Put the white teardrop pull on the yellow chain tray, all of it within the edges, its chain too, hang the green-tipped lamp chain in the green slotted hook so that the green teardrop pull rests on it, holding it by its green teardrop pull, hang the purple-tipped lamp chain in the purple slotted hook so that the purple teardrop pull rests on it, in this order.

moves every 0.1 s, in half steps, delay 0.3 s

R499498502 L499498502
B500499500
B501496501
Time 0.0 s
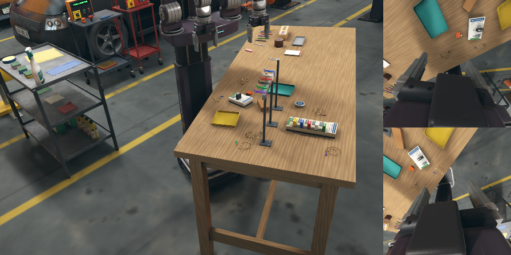C534 R500660657500600501409500459094e471560703 L572669694500600501409500458094e554559736

B503491503
B505486504
B506481505
B508476506
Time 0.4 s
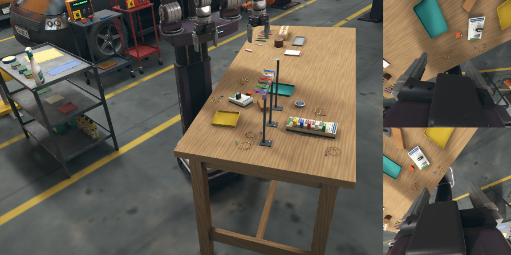C534 R500660657499600501409500458094e471560702 L572669693500600501410500457094e554559735

B509472508
B511468509
B512464510
B513460511
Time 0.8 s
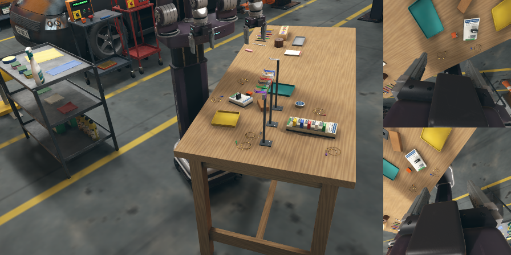C534 R494660650499600501410500457094e466560697 L566669688500600501410500456094e548559731

B514457512
B516453513
B517449514
B519445516
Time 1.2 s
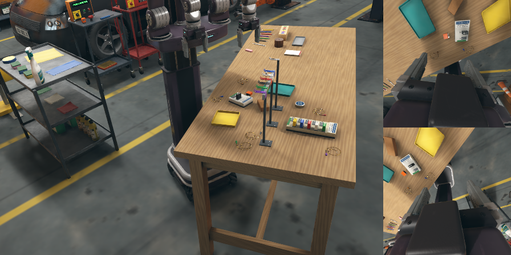C534 R486660639499600501411500454094e456560685 L556669679500600501412500453094e537559721

B520443516
B520441517
B521437518
B522435518
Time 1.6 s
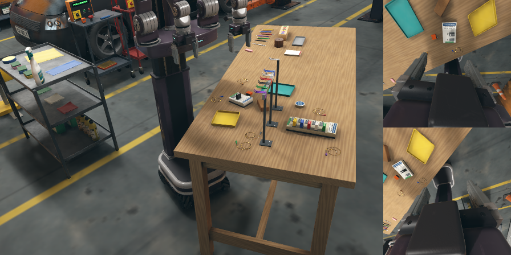C534 R474660622499600501413500450094e443560668 L542669666500600501414500449094e523559707

L496498500 B522434518
B523432519
B524429520
B525429520
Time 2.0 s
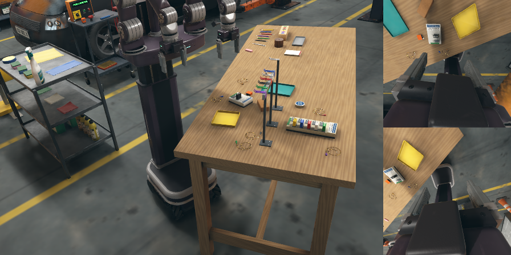C534 R461660602499600501416500446094e428560646 L527669648500600501417500445094e505559690

B524430520
B525428520
B525428520
B525428520
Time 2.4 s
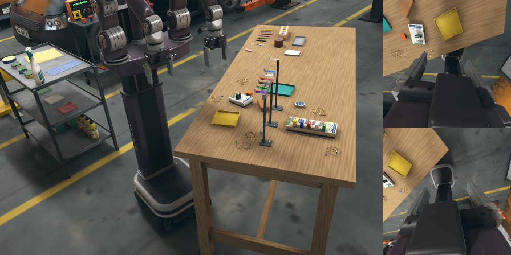C534 R446660574499600501420500440094e408560613 L508669626500600501420500439094e482559663

B524429520
B524429520
B524430520
B523431519
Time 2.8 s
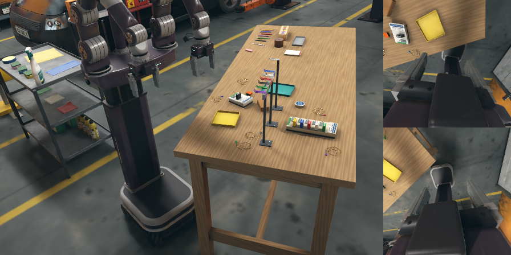C534 R435660552499600501423500436094e397560593 L495669607500600501424500435094e469559646

B523433519
B522435518
B522436518
B520440517
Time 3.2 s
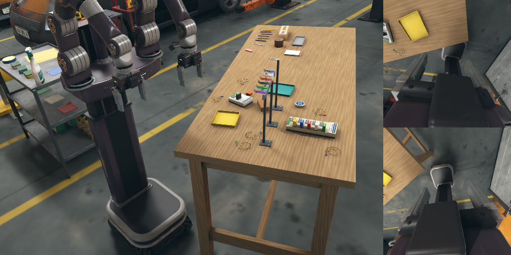C534 R424660527499600501427500432094e384560565 L481669585500600501428500431094e453559622

B520442516
B519444516
B518447515
B516451514
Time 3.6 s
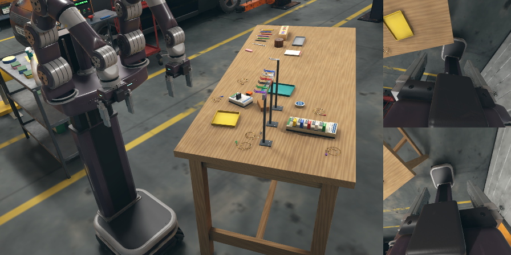C534 R416660504499600501431500428094e374560540 L470669565500600501431500427094e439559600

B515455512
B514458511
B512463510
B511467510
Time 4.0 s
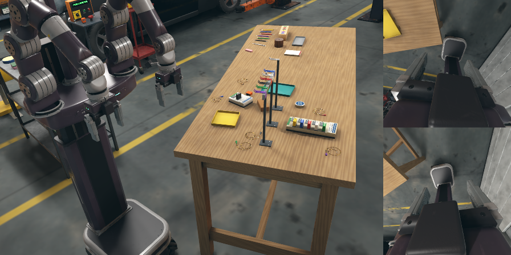C534 R411660485499600501434500425094e367560518 L461669548500600501435501424094e429559582

B510471509
B508475507
B506479505
B505484504
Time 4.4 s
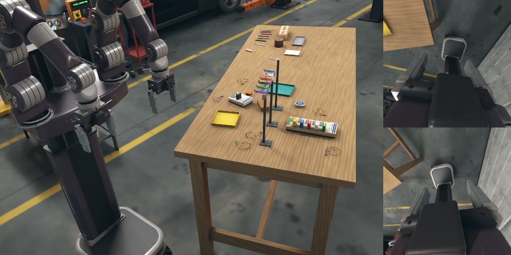C534 R407660472499600501436500423094e362560502 L456668536500600501437500422094e422559568

B504489503
B502494502
B502498501
B505500502
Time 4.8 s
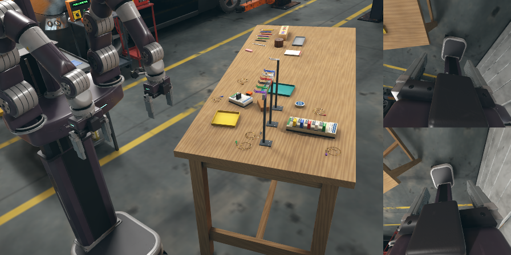C534 R405660464499600501437500422094e359560493 L453668529500600501438501421094e419559560

B511500504
B518499507
B525498509
B531498511
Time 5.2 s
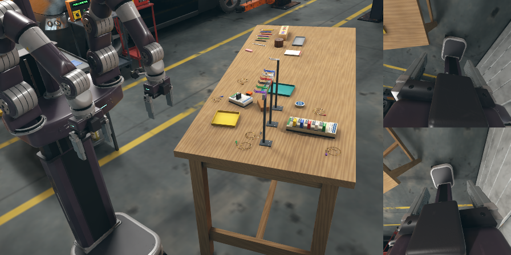C534 R406660464499600500438500422094e360560491 L454668529500600501439500421094e419559558

B538498513
B543498516
B548497518
B553497519
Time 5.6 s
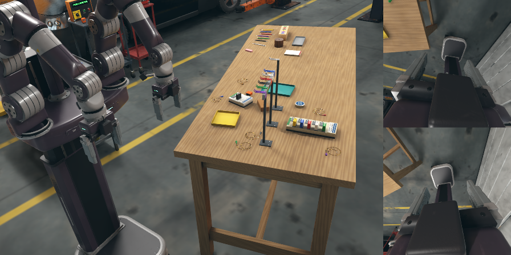C534 R420660456500600500440500420094e373560482 L465668523500600501441500419094e429559551

B557497520
B560497522
B563497523
B565497523
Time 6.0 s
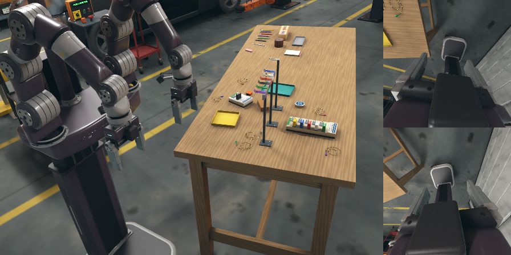C534 R439660447499600500444500417094e388560472 L481668516500600501445500416094e441559544

B566497524
R497498503 B568496525
B568496525
B568497524
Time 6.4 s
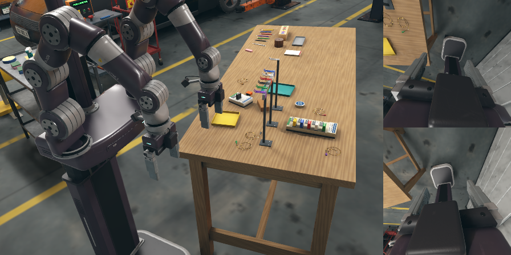C534 R470660434499600500451500413094e420560454 L507668506499600501452500412094e468559529

B566497524
B564497523
B562497522
B557497521
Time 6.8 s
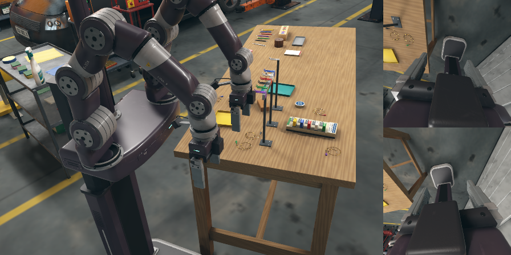C534 R497660425499600500457500410094e442560443 L529669499499600501458500409094e485559521

B553497519
B550497518
B545497516
B539498514
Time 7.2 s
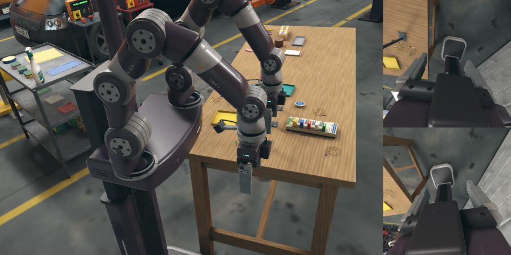C534 R525660418499600500463500407094e469560433 L552669494499600501464500407094e507559513

B532498512
B527499510
B520499507
B513499505
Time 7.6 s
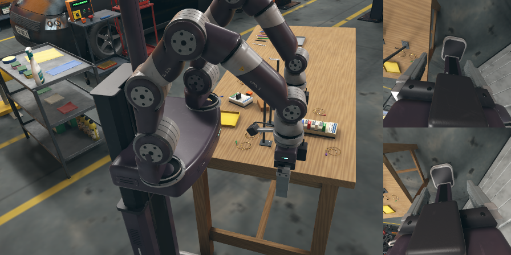C534 R545660414499600500467500406094e489560426 L568669491499600501468500405094e523559508

hold
hold
hold
hold
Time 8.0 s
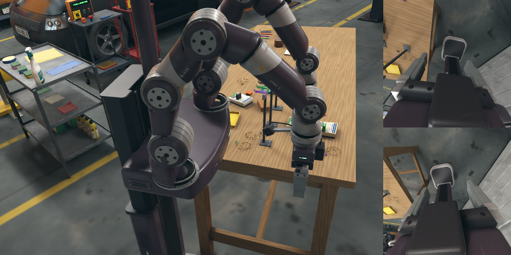C534 R553660413499600500469500405094e499560423 L575669491499600501470500405094e531559506

hold
hold
hold
hold
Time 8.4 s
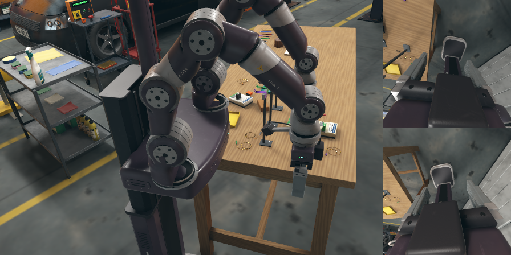C534 R552660413499600500469500405094e499560423 L574668491499600501470500405094e531559506

hold
hold
L498498510500500500468
L498496523500500500460
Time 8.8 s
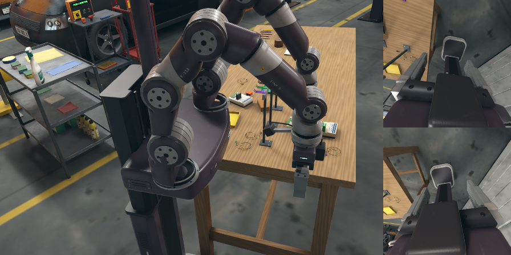C534 R553660413499600500469500405094e499560423 L574669491499600501470500405094e531559506

L497494547500500500460
L494492567500502500470
L491492588
L495490601
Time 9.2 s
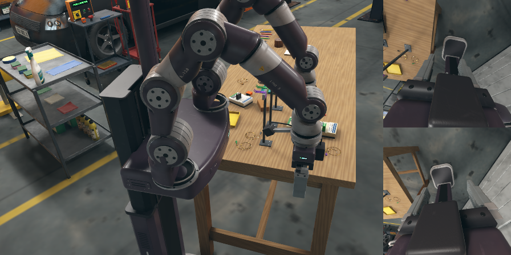C534 R553660412499600500469500405094e499560423 L574668494499600500470500405052e531559507

L494490607503500499500
L493490609503502499500
L492490606
L492490606
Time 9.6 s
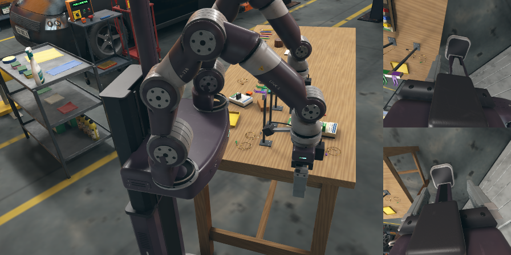C534 R552660413499600500469500405094e499560423 L573667513499600499469499405031e528557514

L494488607503502499500
L494488607
L491490608504502500500
L492490606
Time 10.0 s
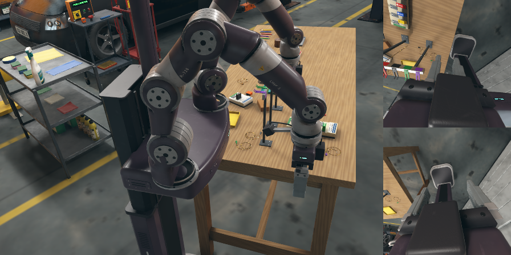C534 R552660413499600500469500405094e499560423 L572665535499600499468499405031e526556523

L492490606
L492490606
L492490606503502499500
L492492606
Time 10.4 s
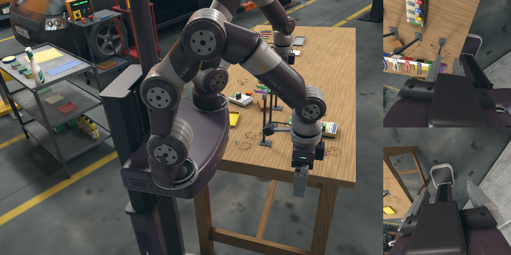C534 R552660413499600500469500405094e499560423 L570663560500600499467499406031e527558533

L493496604504502502500
L493500604504502502500
L493504595
L493506580
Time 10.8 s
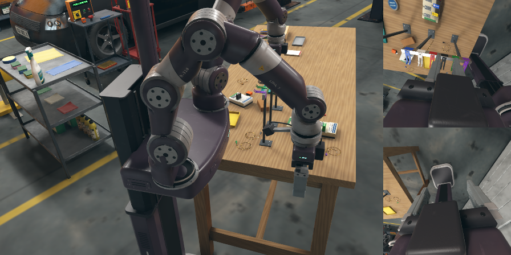C534 R552660413499600500469500405094e499560423 L569661582500600499466499406031e529562544

L495506555
L497502531
L498500514
L498498505
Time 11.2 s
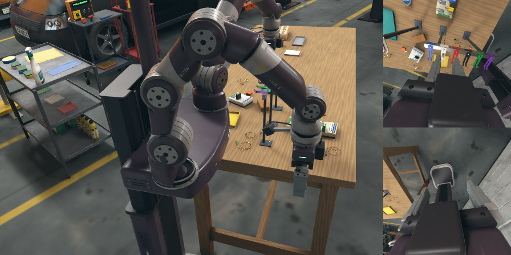C534 R553660413499600500469500405094e499560423 L568663598500600499465499406031e531566553

hold
hold
hold
hold
hold
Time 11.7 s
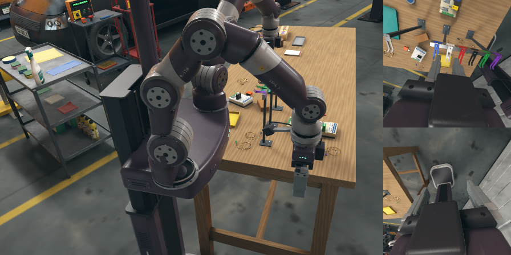C534 R552660413499600500469500405094e499560423 L567663602500600500465500406031e531568555

L495496496
hold
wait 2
L495510498500502500489
L489522495
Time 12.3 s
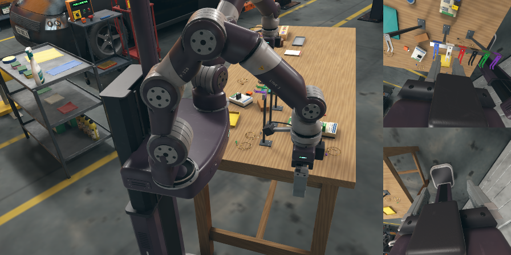C534 R552660413499600500469500405094e499560423 L567663601500600500465500406031e531568555

L488534492
L488540492
L491534496
L495522498
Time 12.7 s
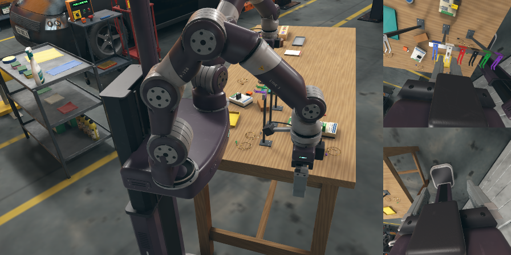C534 R552660413499600500469500405094e499560423 L566665601500600500464500407020e531568556

L496510498
L498504499
hold
hold
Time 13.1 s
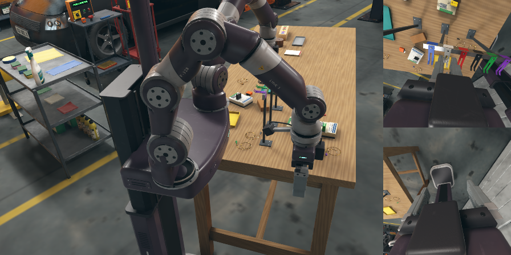C534 R552660413499600500469500405094e499560423 L565673600500600500464500407020e533571558

L497496497501500498487
hold
hold
L496498498500500500497
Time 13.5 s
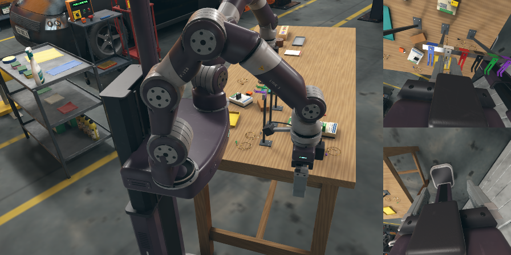C534 R552660413499600500469500405094e499560423 L565674600500600500464500407020e533571558

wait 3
L496494498
L494490499
L483482503
L473474507500500500500
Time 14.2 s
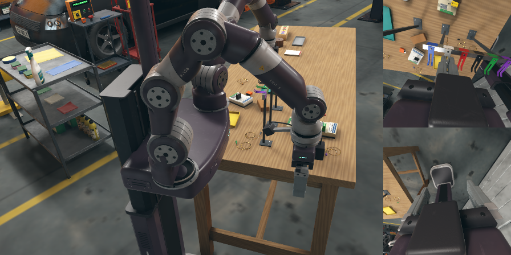C534 R553660413499600500469500405094e499560422 L565673600501600500464500407007e533571558

L462474512
L452474518
L438474525
L426474528
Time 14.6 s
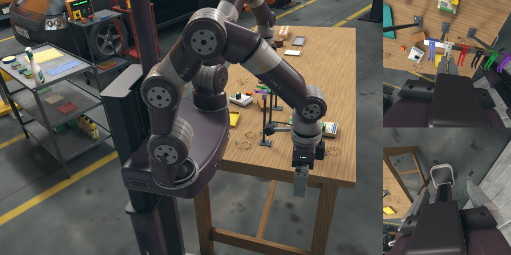C534 R553660413499600500469500405094e499560422 L562671601500600500464500407007e530569557

L415476532
L405482536
L401492539
L406502539
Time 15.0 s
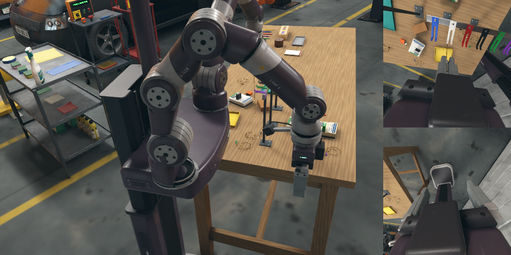C534 R553660413499600500469500405094e499560423 L550666606501600500464500407007e523566557

L419518534
L431530528
L442544522501500503500
L455556517
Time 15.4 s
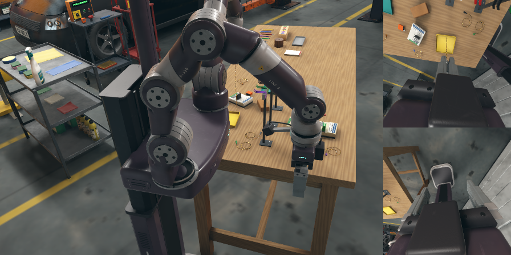C534 R552660413499600500469500405094e499560423 L528664615501600499464500407007e512566562

L469570510
L480580506
L490590502
L497598501
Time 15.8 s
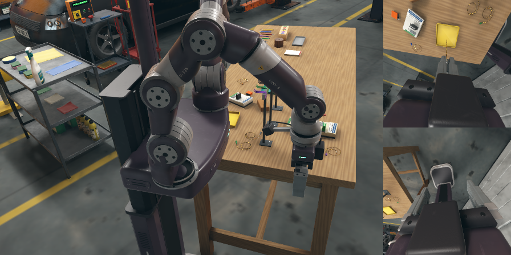C534 R552660413499600500469500405094e499560422 L517675620501600499464499407007e509572570

L501602498
L499602497
L501600498
L502598496
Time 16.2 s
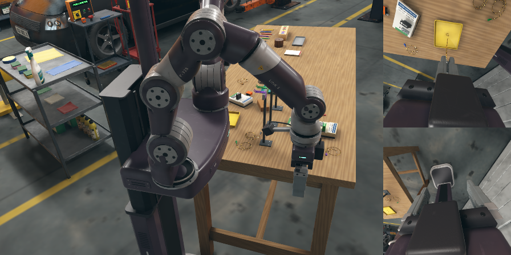C534 R552660413499600500469500405094e499560422 L515692620500600499464499407007e509581577

L506590496
L510584493
L512576492
L515566491
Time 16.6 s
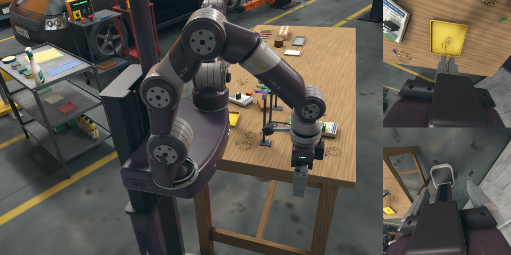C534 R552660413499600500469500405094e499560422 L515713620500600499464499407007e511596585

L517554490
L520544489
L519532491
L517522490
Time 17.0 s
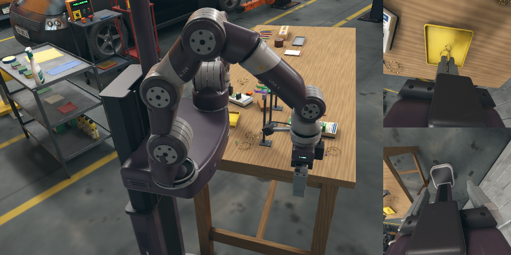C534 R552660413499600500469500405094e499560422 L517730619500600499464499407007e513609590

L515516491
L511510494
L509506495
L504504495
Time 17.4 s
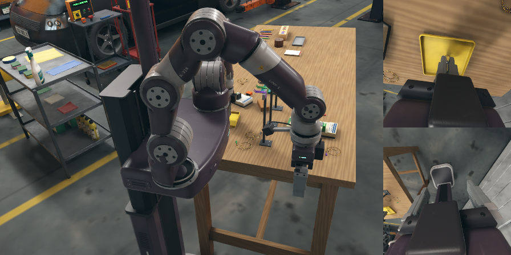C534 R552660413499600500469500405094e499560422 L521738618500600499464499407007e516616591

hold
hold
hold
L500498500500500500517
